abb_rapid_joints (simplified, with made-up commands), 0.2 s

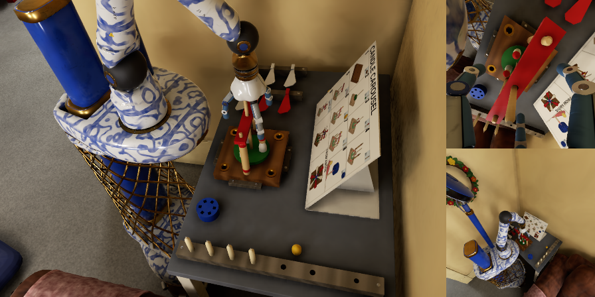R joints 8 13 33 134 -12 36 17, 354 119 968, 0 0 -100, 96 30 0, 132, tips 0 -72 147, 64 37 147, -64 37 147. Torso joints 580. Base. Camera 758 -490 1694, -43 49 -75, 84 52 -14
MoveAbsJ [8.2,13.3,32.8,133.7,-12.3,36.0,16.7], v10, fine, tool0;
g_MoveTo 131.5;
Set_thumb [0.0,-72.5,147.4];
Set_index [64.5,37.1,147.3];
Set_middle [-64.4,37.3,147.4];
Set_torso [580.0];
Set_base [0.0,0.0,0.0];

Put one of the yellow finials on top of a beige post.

MoveAbsJ [13.3,11.4,32.5,130.8,-9.5,40.2,8.5], v200, fine, tool0;
g_MoveTo 116.5;
Set_thumb [0.0,-65.4,146.4];
Set_index [55.6,32.3,146.2];
Set_middle [-55.6,32.4,146.3];
Set_base [0.1,0.0,0.0];
